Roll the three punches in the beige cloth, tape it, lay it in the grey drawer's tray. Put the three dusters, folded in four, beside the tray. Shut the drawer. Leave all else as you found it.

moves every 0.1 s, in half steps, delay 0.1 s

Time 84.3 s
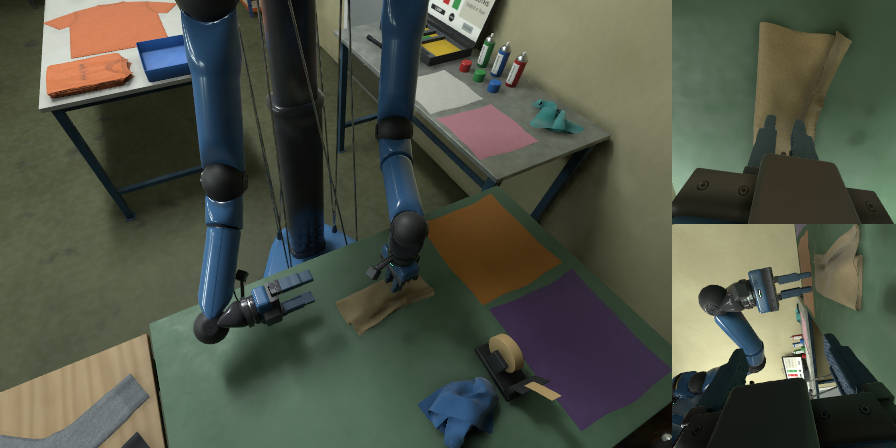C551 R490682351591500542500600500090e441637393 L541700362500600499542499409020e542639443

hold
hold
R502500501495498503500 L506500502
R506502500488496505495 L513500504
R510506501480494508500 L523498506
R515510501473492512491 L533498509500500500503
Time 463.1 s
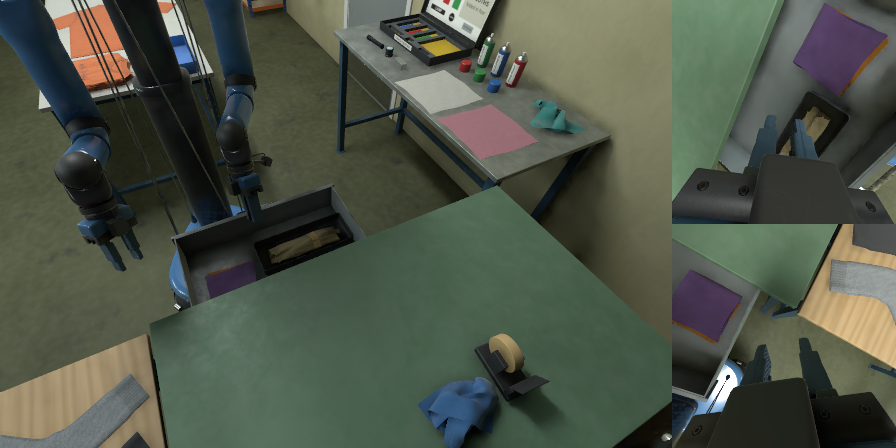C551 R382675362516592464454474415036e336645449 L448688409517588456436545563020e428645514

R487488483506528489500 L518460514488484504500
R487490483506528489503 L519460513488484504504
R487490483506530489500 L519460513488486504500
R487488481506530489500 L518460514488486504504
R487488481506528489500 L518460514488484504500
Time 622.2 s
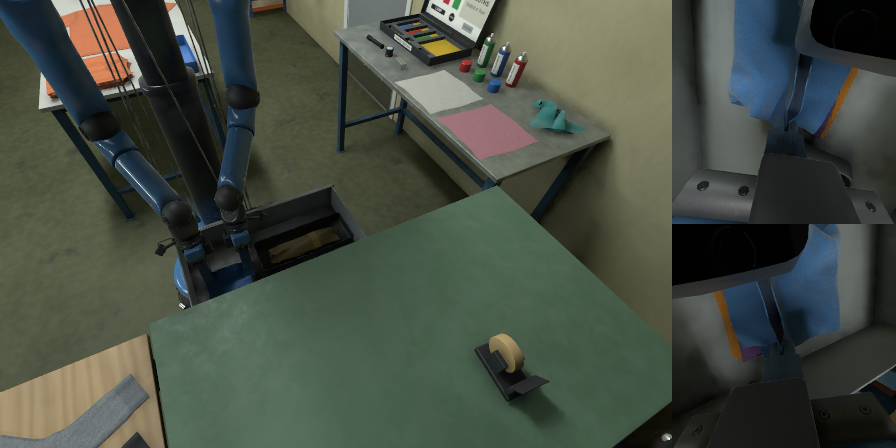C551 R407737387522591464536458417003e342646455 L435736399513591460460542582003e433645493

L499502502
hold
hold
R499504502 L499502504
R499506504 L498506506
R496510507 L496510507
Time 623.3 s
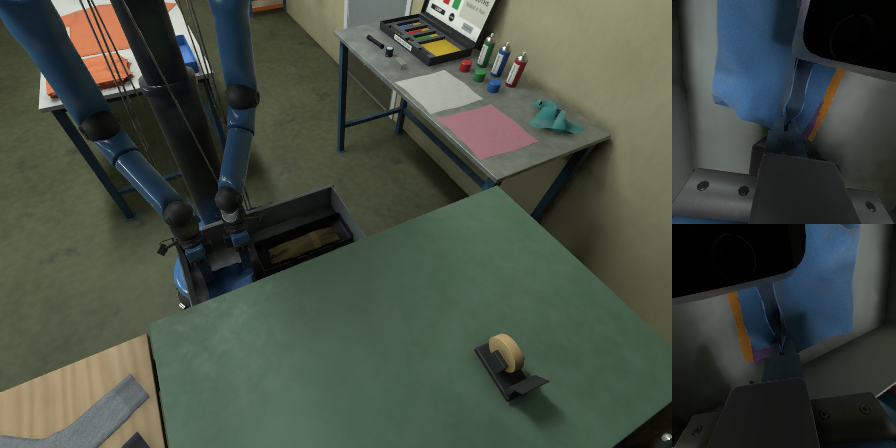C551 R406741390522591464536458417003e341646455 L433741402513591460460542582003e433646493

hold
hold
R500500500500500500513 L500500500501500498513
hold
hold
hold
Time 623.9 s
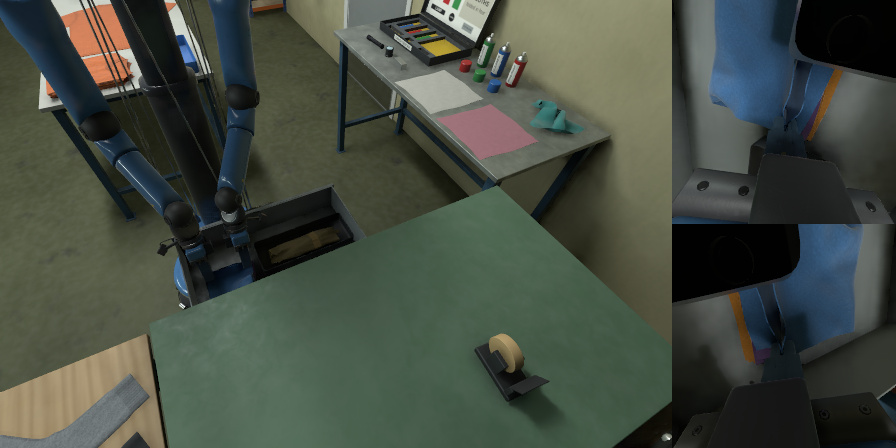C551 R406741390522591464536458417003e341646455 L433741402514591460461542582005e433646493

L500498500
hold
hold
hold
R499500502 L499500502
R496498507504500501500 L497500508501500503500
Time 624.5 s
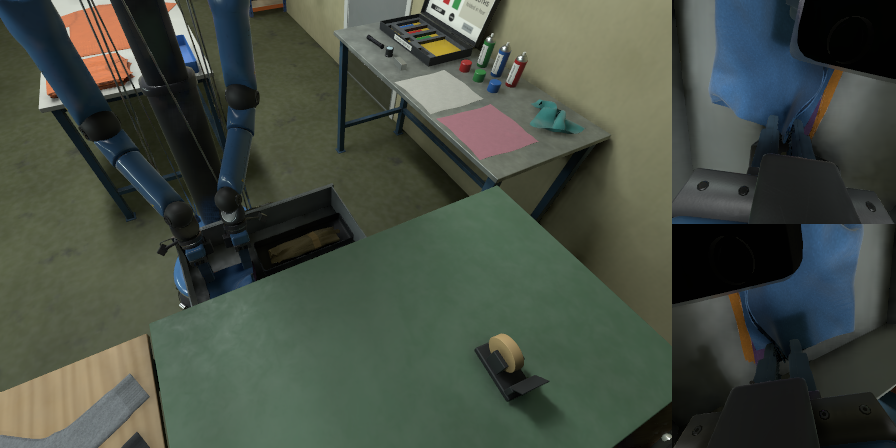C551 R406741390522591464536458417016e341646455 L433741402514591460461542582016e433646493

R493498515508500503500 L494498513505500504500
R491498520509500505500 L491496520509500503500
R489494521509500505500 L490494524511500504500
R491488520511500506500 L490488522513500506500
R492482518511498506500 L492484518511500506500
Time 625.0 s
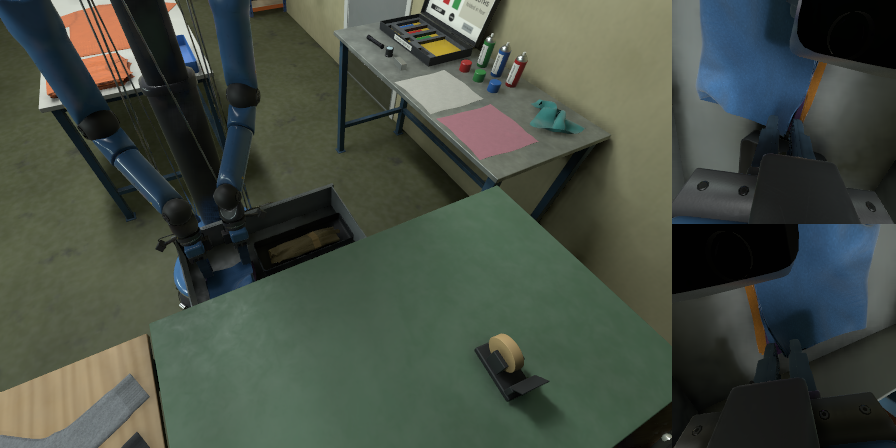C551 R404740394519594470537465414016e340646457 L431740407511594466459535584016e433646495

R494478513509498503500 L494480513507500504500
R495478509506500502500 L496478507506502502500
R499476504 L497474501504500501500
R500474500502500501500 L500474500502500501500
R500474500 L500476500502500501500
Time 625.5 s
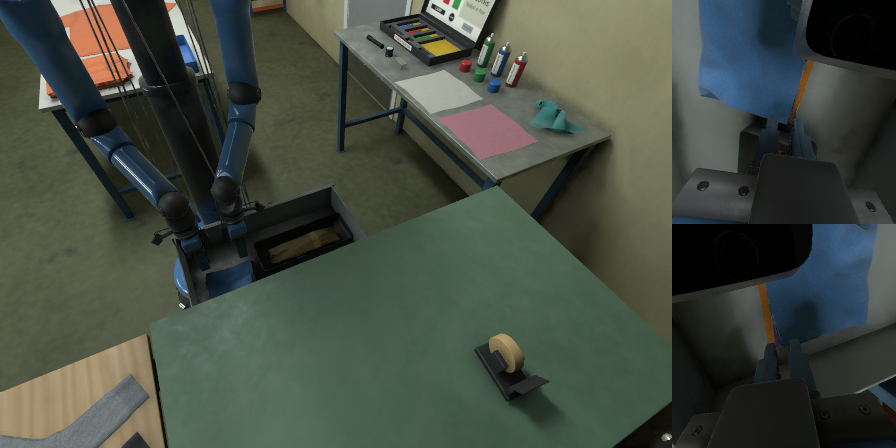C551 R403734397517596476539471412016e337646459 L430734409508596472459529586016e434646498

R500476500502500501500 L500476500
R500476500 L500474500502500501500
R501474498502500501500 L500474500
R500474500 L500474500
R500474500501500503500 L500474500502500501500
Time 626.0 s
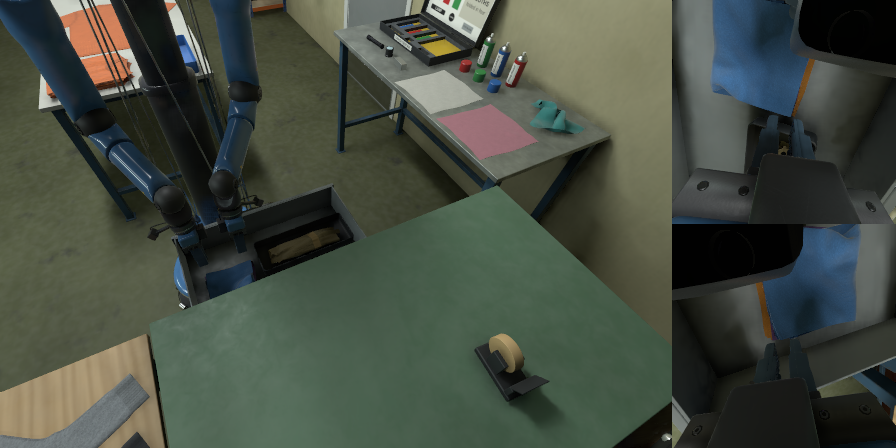C551 R403727397516596478539473412016e336646460 L430727409507596473459527587016e434646500

R500474500 L500474500
R501476498 L500476500
R500482500 L500482500
R500488500502500501500 L500488500
R500494500 L500494500
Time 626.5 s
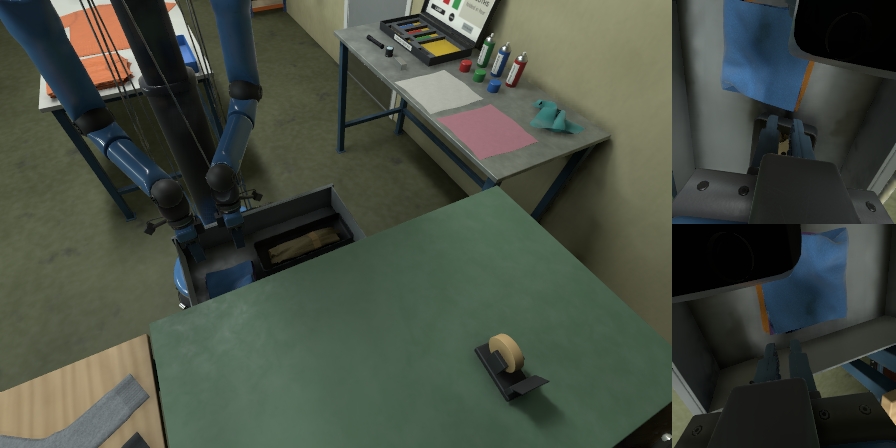C551 R403721397515596478539474412016e335646461 L430721409507596474459527587016e434646502

L500498500502500501500
hold
L500500500
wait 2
L499500502
hold
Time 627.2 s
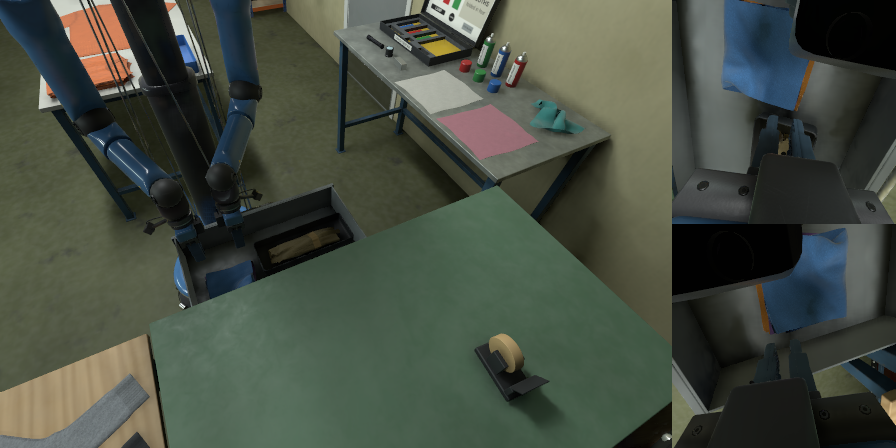C551 R403721397515597479539475412016e335646461 L430720409507597475458526587016e434646501

hold
R498488499 L503502492498500499500
R494474498498500499505 L505502485497500497497
R489462496 L507502479495500496500
R485452493498500499508 L510502472492500493500
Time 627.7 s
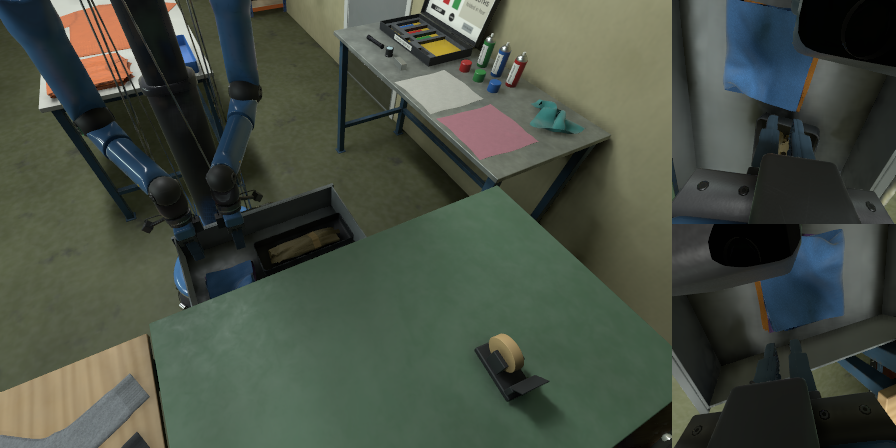C551 R402718396515596478539474412016e335646461 L431721408507596474459527587016e434646500

R486448491497500497500 L510504470492500493500
R486448491 L510504470492500493500
R482450490496502499500 L510504470492500493496
R481450487494504498505 L511504468492500493495
R478452484495506496500 L510504470494500494500
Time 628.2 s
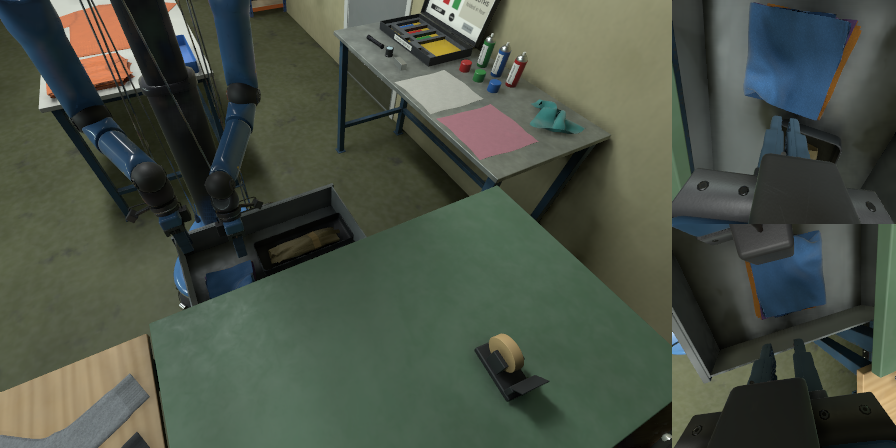C551 R398704394517596476538471412024e331646465 L433722399513593467461536585007e433646496

R477456482495508496500 L510504470494500494500
R475456479495508496500 L510504470491500495500
R475454479495508496505 L510506472491500495500
R475454479493508496500 L510508472493500496500
R475456479493508496500 L510510472493500496495
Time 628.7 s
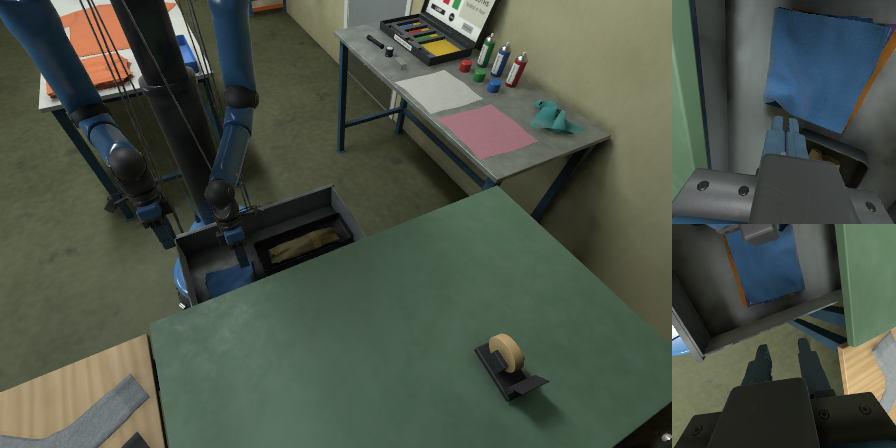C551 R392691389519593470531465411034e330646468 L436724391518590460463544582005e433645490

R475456479495508496500 L510510472492500497500
R475454479495508496505 L510510472492500497500
R475454479493508496500 L510510472492500497500
R475456479493508496500 L509510473493500496500
R475454479495508496500 L508512475493500496500
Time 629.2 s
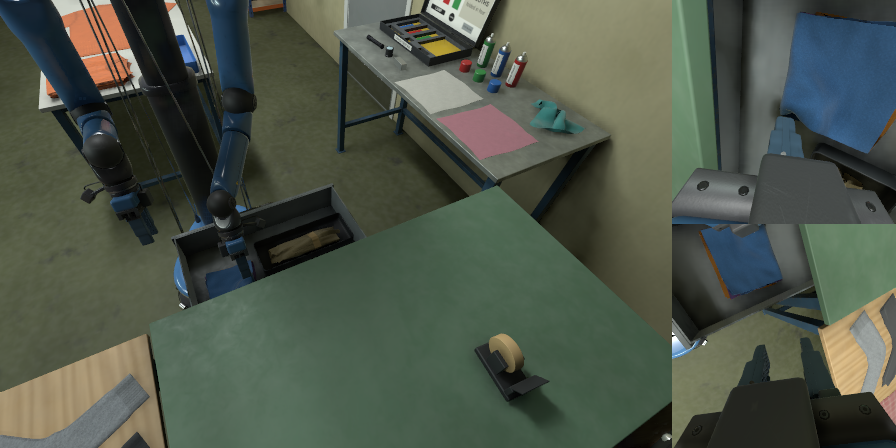C551 R385679384520591463523459412039e330645470 L439727383521586454464550579000e432644483

R475454479495508496505 L508514477492500497500
R475454479493508496500 L505520485
R477456480493508496500 L503526492
R480464485495508496500 L501524496
R487476489 L503516499
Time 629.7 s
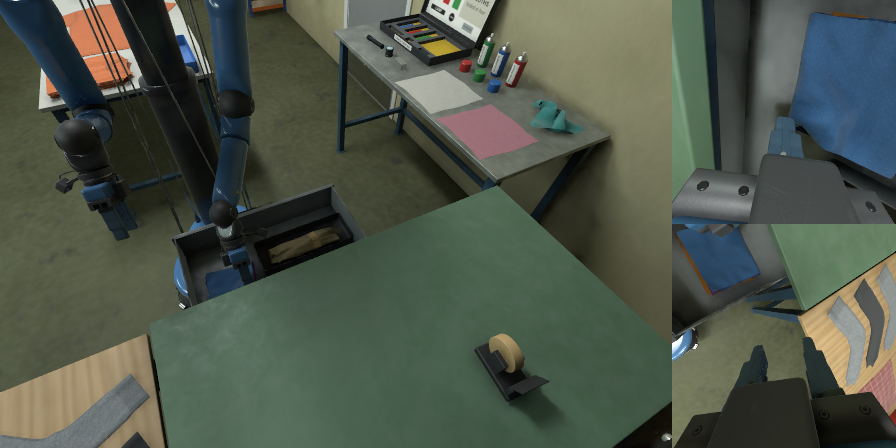C551 R378666378521587457514453413044e332646469 L440732378523584450465555576000e432641475

R493488496498502499500 L501506498
L500502500
R500498500
hold
hold
hold
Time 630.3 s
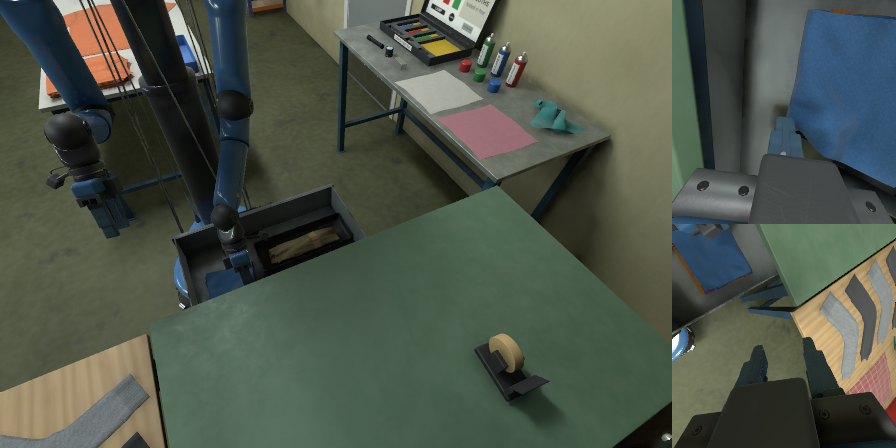C551 R376663376521587455512452413044e332646468 L441734377523584450465555576000e432640473

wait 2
R500502500 L499502502
hold
R499502502 L500502500
R499504502e501506498 L501504498e500506500
R500504500e501510496 L500504500e499510502
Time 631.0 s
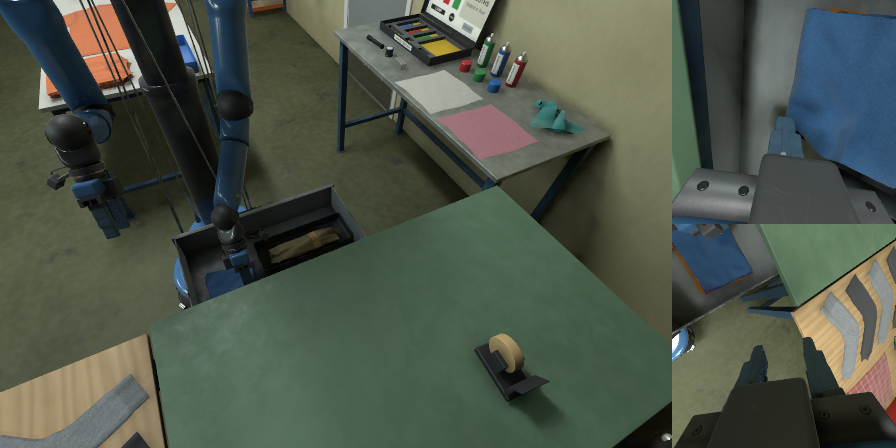C551 R376664377521587455512452413044e332646469 L441735378523584450465555576000e432640473

R500504500e501508496 L500504500e499508502
R500504500e501506498 L500504500e500506500
R500508500e501506498 L500506500e500506500
R500508500e501508498 L499508502e500508500
R500508500e501508498 L500508500e500508500
